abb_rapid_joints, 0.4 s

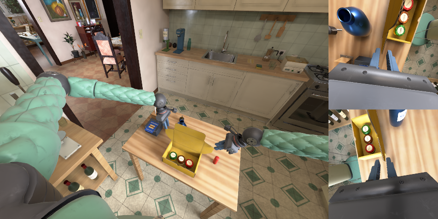R joints 89 56 -120 122 81 -32 -16, 607 -152 977, 9 54 -84, 98 -18 -1, 18. L joints 82 52 -106 113 86 -60 -40, 664 182 979, -5 -26 -97, -98 17 1, 20. Torso joints 858. Base. Camera 143 26 1623, 70 23 -67, 31 -95 0
T_ROB_R: MoveAbsJ [89.0,55.9,-120.4,122.3,80.9,-31.6,-15.7], vmax, fine, tool0;
T_ROB_R: g_MoveTo 18.4;
T_ROB_L: MoveAbsJ [82.2,51.7,-105.8,113.3,86.5,-60.1,-39.8], vmax, fine, tool0;
T_ROB_L: g_MoveTo 19.5;
Set_torso [857.5];
Set_base [0.0,0.0,0.0];

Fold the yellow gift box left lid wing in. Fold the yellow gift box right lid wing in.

T_ROB_R: MoveAbsJ [86.3,53.4,-120.0,120.4,77.7,-30.4,-12.5], vmax, fine, tool0;
T_ROB_R: g_MoveTo 9.5;
T_ROB_L: MoveAbsJ [79.9,50.2,-106.1,111.6,85.0,-58.7,-40.1], vmax, fine, tool0;
T_ROB_L: g_MoveTo 9.5;
Set_base [-0.1,0.0,0.0];
